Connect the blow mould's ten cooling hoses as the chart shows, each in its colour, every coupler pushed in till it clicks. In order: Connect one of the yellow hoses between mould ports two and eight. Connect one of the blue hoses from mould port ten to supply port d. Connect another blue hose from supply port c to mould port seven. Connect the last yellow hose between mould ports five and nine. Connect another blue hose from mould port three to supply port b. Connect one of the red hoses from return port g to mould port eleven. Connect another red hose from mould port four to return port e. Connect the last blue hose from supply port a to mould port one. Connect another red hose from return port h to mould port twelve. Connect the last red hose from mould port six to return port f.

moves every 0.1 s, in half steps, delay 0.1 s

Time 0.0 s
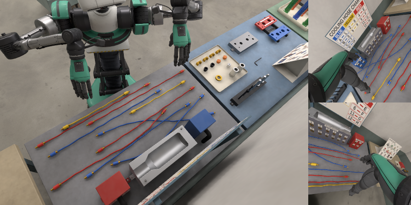C562 R445682366500600499521499402096t515488623i521606624m504606625r487607622l472604602e361667401 L540661400500600500479500598096t515512623i521394624m504394625r487393622l472396602e572663482

hold
R499494502 L499494502
R499480502e501488503 L499480504e502496490
R499464504498500499500e502474505 L500464504498500499500e500486487
R499450504e504464508 L500452504e499476485
R500450504e505460508 L500448504e497470484
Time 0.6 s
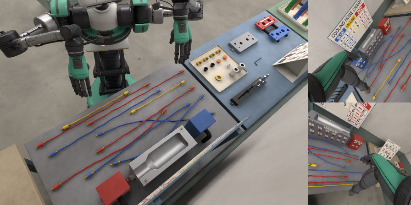C562 R445677366500600499521499402096t515488623i521606624m504606625r487607622l472604602e361664402 L540656401500600499479501598096t515512623i521394624m504394625r487393622l472396602e572661481

R502448501e505454510 L499450502e496462488
R500456500e502454511 L500454500e496462494
R498462499e501460509 L501460498e496466494
R498466499e501464509 L499466497e498472495
R501460498e501460509 L498462499e498470495
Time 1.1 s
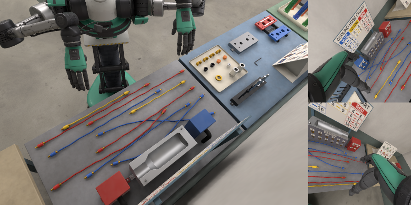C562 R445665367500600499521499402096t515488623i521606624m504606625r487607622l472604602e362653404 L540643401500600499479501598096t515512623i521394624m504394625r487393622l472396602e572652478

R500456500e503456510 L500456500e496464492
R500456500e504456508 L500456500e495464492
R500464500e502462507 L501462498e496470492
R501468498e502462507 L501464498e495472490
R501468496500500500500e500464506 L501468496e496476488
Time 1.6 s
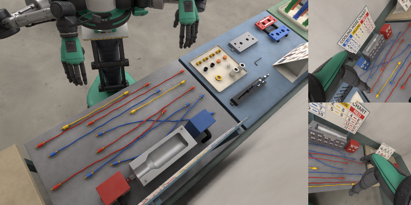C562 R445654366500600499521499402096t515488623i521606624m504606625r487607622l472604602e362642406 L540633401500600499479501598096t515512623i521394624m504394625r487393622l472396602e570644476

R501480498e500472504 L501480498e497486490
L499494497e497496490
Le498504493
L500500500
hold
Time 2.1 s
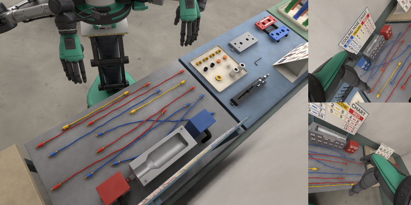C562 R445651366500600499521499402096t515488623i521606624m504606625r487607622l472604602e362637407 L540630400500600500479500598096t515512623i521394624m504394625r487393622l472396602e570641474

R500498500
B501499501
B505497507
B511492516
R498500495502500501500 B518487526
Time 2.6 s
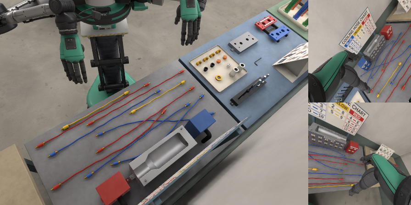C562 R446650365500600499523499403096t515488623i521606624m504606625r487607622l472604602e363637406 L541629401500600499478501598096t515512623i521394624m504394625r487393622l472396602e570641474

B525482535
B531479543
L498500493 B535476549
B538474554
B540472557
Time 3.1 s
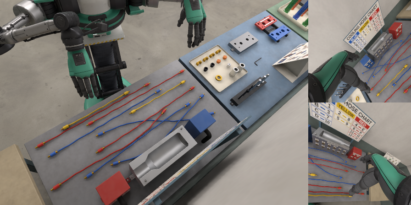C562 R458651349500600500537500407096t515488623i521606624m504606625r487607622l472604602e369637380 L546629398500600499464501593096t515512623i521394624m504394625r487393622l472396602e565641475

B541472557
B540474555
B537475551
B532477546
B527481539
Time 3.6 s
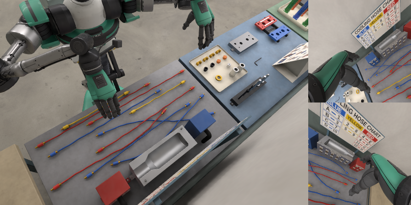C562 R477651330500600500554500416096t515488623i521606624m504606625r487607622l472604602e384637343 L554630396500600500446500584096t515512623i521394624m504394625r487393622l472396602e557641476

L499498508500500500500 B521486530
B514490520
L500498506 B507495510
hold
hold
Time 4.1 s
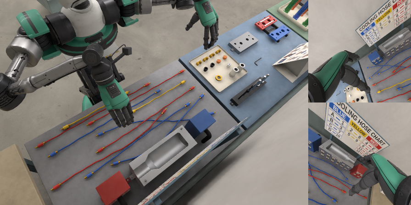C562 R486651324500600500561500421096t515488623i521606624m504606625r487607622l472604602e394637327 L558630396500600500440500580096t515512623i521394624m504394625r487393622l472396602e553641476

hold
R500500500
hold
hold
hold
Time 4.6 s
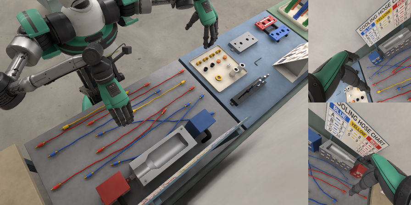C562 R486651325500600500561500421096t515488623i521606624m504606625r487607622l472604602e394637327 L558629396500600500440500580096t515512623i521394624m504394625r487393622l472396602e553641475

hold
hold
Li499500500m500504500
Li498500500m500524497r500516501l500505502
Li496500500m501551480r500543492l502529507
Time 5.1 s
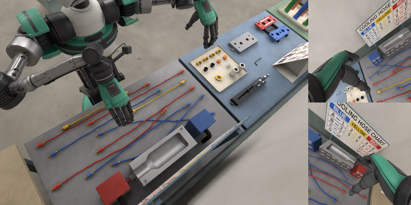C562 R486651325500600499561500421096t515488623i521606624m504606625r487607622l472604602e394637327 L558629397500600500440500580096t515512623i521394624m504396625r487394622l472396602e553641475

Li495500500m502555456r502562465l506558491
Lm502535456r503548448l507559463
Lm501512473l505533455
Lm501503492l501507468
Lm500501495l500499489
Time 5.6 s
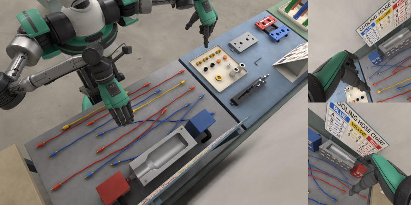C562 R486651325500600499561500421096t515488623i521606624m504606625r487607622l472604602e394637327 L558629397500600500440500580071t515512623i515396624m506456578r490460572l479462568e553641475

Lr500500495l500500495
Ri499500500m500496500
Ri497500500m500476497r500484501l500495502 Lr500500498
Ri496500500m501449480r500456492l502471507 Lr500500499
Ri495500500m502445456r502438465l506442491
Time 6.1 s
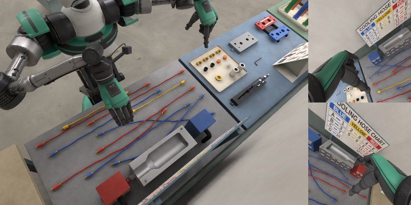C562 R486651325500600499561500421095t515488623i519606624m504591624r487597623l472601604e394637327 L558629397500600500440500580071t515512623i515396624m506456574r490460567l478461560e553641475

Rm502465456r503452448l507441463
Rm501488473r502478457l505467455
Rm501497492l501493466
Rm500499495r500500495l500500489
Rr500500498l500500496
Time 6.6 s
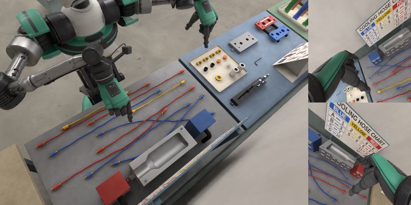C562 R486651325500600499561500421072t515488623i515605624m506544578r490539570l478539563e394637327 L558629397500600500440500580071t515512623i515396624m506456574r490460566l478461560e553641475

Rr500500498l500500498
Rr500500498l501500498
Rr500500498l501500499
hold
Rr500501499
hold
R500500500
R504504506505500498500
R510512512511502493500
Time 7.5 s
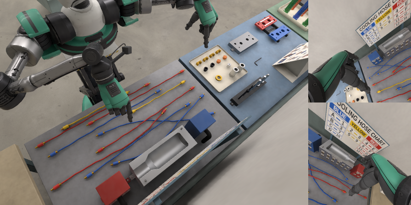C562 R486651325500600500561500421072t515488623i515605624m506544574r490540566l479539560e394637327 L558629397500600500440500580071t515512623i515396624m506456574r490460566l478461560e553641475

R516520519519504490500
R522528527526504486500e495512496
R527534538534506483500e494516498
R529536547544510480500e491526497
R532538557553514477500e491532497
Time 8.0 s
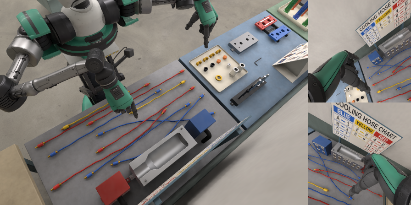C562 R492658333512597522558511419072t515488623i515605624m506544574r490540566l479539560e394640327 L558629397500600500440500580071t515512623i515396624m506456574r490460566l478461560e553641475

R536536564564520477500e492534497
R536532569574524478500e494540498
R537524573584528480500e492542499
R535514573594534483500e483544500
R533504566605542488500e484546503
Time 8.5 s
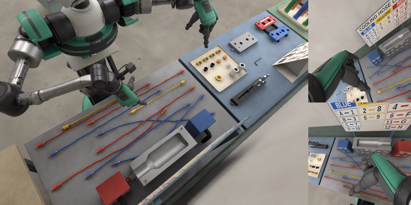C562 R503665353537561570548552429072t515488623i515605624m506544574r490540566l479539560e392649326 L558629397500600500440500580071t515512623i515396624m506456574r490460566l478461560e553641475

R532496557615546494500e482550504
R532490542623548501500e483554506
R533486525633550504500e481562510
R537482509635550505500
R539484497626546500500
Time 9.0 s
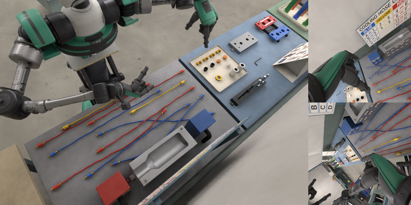C562 R513659364571477566530595501072t515488623i515605624m506544574r490540566l479539560e388663327 L558629397500600500440500580071t515512623i515396624m506456574r490460566l478461560e553641475

R538480490611542488500
R532480482598540478500e508586531
R522484470590540476500e509592540
R510494455590544476500
R494508440589546478500e504588553
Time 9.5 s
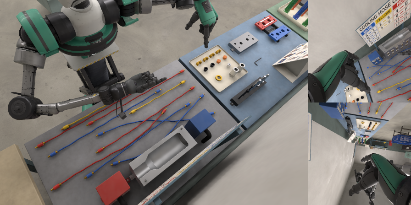C562 R522653356576436493553556564072t515488623i515605624m506544574r490540566l479539560e389682334 L558629397500600500440500580071t515512623i515396624m506456574r490460566l478461560e553641475

R478526428591548478500e499586559
R463544422591550478500e495582566
R448566421590552480500e493578572
R434584424587554483500e489572577
R422600435585556484500e487564581
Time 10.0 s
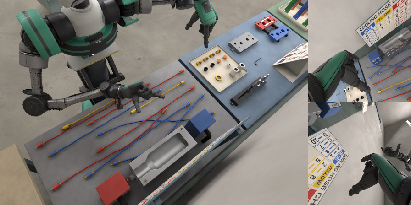C562 R512666333547464419584491553072t515488623i515605624m506544574r490540566l479539560e388702348 L558629397500600500440500580071t515512623i515396624m506456574r490460566l478461560e553641475

R411612446582558486500e487554582
R401620461577558488500e485548582
R397622479571558492500e485540580
R393620497566558495500e486534578
R392614509561558497500e487526576
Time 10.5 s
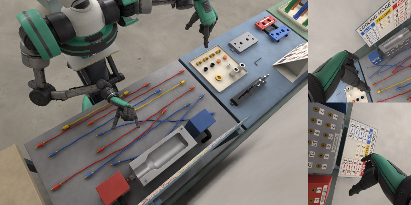C562 R486698322500527404593466490072t515488623i515605624m506544574r490540566l479539560e382716368 L558629397500600500440500580071t515512623i515396624m506456574r490460566l478461560e553641475

R395606523556554499500e486522572
R400594533549552501500e488516566
R406582540544548503500e489512560
R416568542537544505500e491508554
R427558541532538505500e493504547
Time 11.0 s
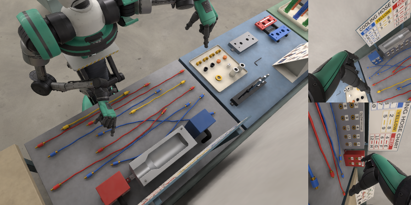C562 R459725330463566434577482438072t515488623i515605624m506544574r490540566l479539560e377720386 L558629397500600500440500580071t515512623i515396624m506456574r490460566l478461560e553641475

R439544539526532505500e494502538
R451534533519526505500e495502530
R463524525515520506500
R475514516509514503500
R488506510
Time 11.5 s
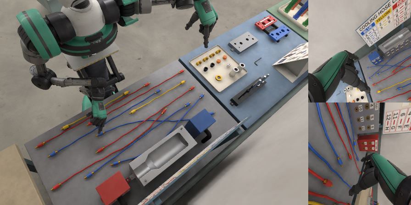C562 R445736339447574459560499420072t515488623i515605624m506544574r490540566l479539560e375721395 L558629397500600500440500580071t515512623i515396624m506456574r490460566l478461560e553641475

R496502505502502501500
hold
hold
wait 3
R500500500t500505502i500489502 L499510497501500498500t500495501i500505501
R499502502t500510502i500484502 L496522494503498497500t500490501i500510501
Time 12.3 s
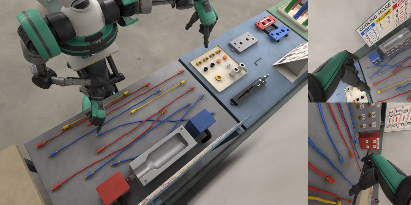C562 R444736340446575461559500419072t515488623i515605624m506544574r490540566l479539560e375721397 L558629397500600500440500580071t515512623i515396624m506456574r490460566l478461560e553641475

R497506503t500511501i500484501 L493546491506496496500t500488501i500512500
R496508505t500512500i500489500 L490568486507496492500t500487500
R495510507t500510500i500489500 L486590480510496489500t500487500i500508499
R495510509t500511500i500488500 L485602477513494488500t500487500i500511500
R493512508t500511500i500489500 L485608477514492486500t500487500i500513500
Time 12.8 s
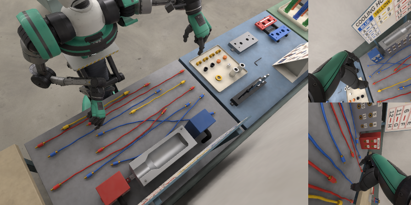C562 R443738341446575461559500419046t515503625i515584626m506544574r490540566l479539560e374721397 L556644394506600506437499578046t515495624i515411625m506456574r490460566l478461560e553645477

R493512508t500510500i500488500 L484610475514492486500t500488500i500513500
R493514508t500510500i500495500 L482612474514494486500t500490500i500512500
R495514509t500509500i500494500 L484612475514494486500t500491500i500506500e503526480
R494514511t500510500 L483610477514492486500t500493500i500504500
R491516512t500503499i500492499r500500499l500500499 L483608477514492486500t500498500i500503500
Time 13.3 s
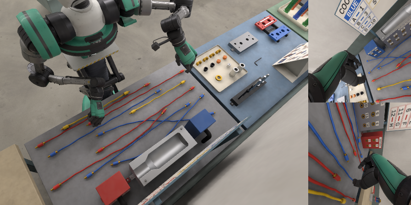C562 R441742343446574461559500419023t515519625i515571626m506543574r490540566l479539560e371720399 L552673388518596520432497574020t515478624i515429625m506457574r490460566l478461560e554653473

R492516510t501515496i502481495m500500498r500500497l500500498 L484610475514492486500t500501500i500501500
R492516510t500503500i499500500m500500501r500500499l500501500 L484612475514492486500t500493498i500509498m500500499r500499499l500500499
R492516510t501509499i501495499m500500499l500500499 L484612475514494486500t500498500i499501500m500500501r500499500
R491516512t499496502i499510502m500500501r500500502l500500501 L484612475514494484500t500494499i500506499m500500499r500500499e487542444
R491516512r500500501 L484612475514492484500t500502501i500497501m500500501r500500501e482540440
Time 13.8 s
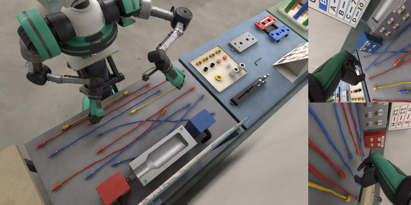C562 R439746346446574461559500419008t516530624i516561624m506544574r490540565l479539559e368719401 L549702382528590534427497568011t515472623i515435624m506457574r490460565l478461559e553664461

R491516512 L483612477512492485500e475544440
R492516510 L483610477512494485500e471548440
R494514511499500502500 L485606477514494486500e466548441
R495512509 L487598478510494489500e464544446
R495510507 L488590481507496492500
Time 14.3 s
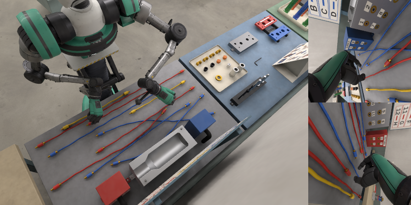C562 R437750349446574461559500419013t515527625i515567625m506544574r490540566l479539559e365718402 L545731376537580547422499563014t515473624i516433625m506457575r490460566l478461559e546675444

R496508505 L491580484507496494500
R497506503 L492570486505498493500
R497504503 L493552489504498495500
L495534492
L497516497
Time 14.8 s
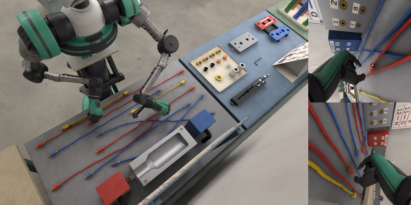C562 R436752350445574460559500419013t515527625i515567625m506544574r490540566l479539559e364717403 L543751372540574554420500560014t515473624i516433625m506457575r490460566l478461559e538685435

hold
hold
R500500500
R500502500 L500500500
R502508501 L500508496498502499500
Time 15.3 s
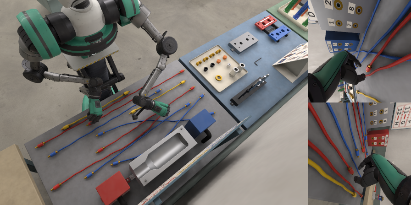C562 R436752350445574460559500419013t515527625i515567625m506544574r490540566l479539559e364717403 L542753372540574554420500560014t515473624i516433625m506457575r490460566l478461559e537686434

R504516501501498498500 L500518494497502501500
R504522500 L501526492497502503500
R504524500 L502526490497502503500
R503524499 L503522491
R502522501 L507516494
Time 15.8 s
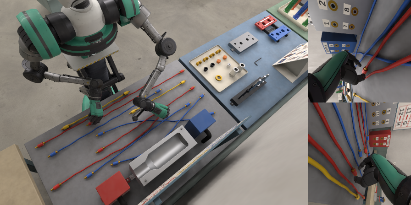C562 R437757350446574460559500420013t515527625i515567625m506544574r490540566l479539559e364717403 L542758370540576552421500561014t515473624i516433625m506457575r490460566l478461559e535687434

R500518500 L505512498
R499512502 L503510499
R500506500
hold
Rt501499500
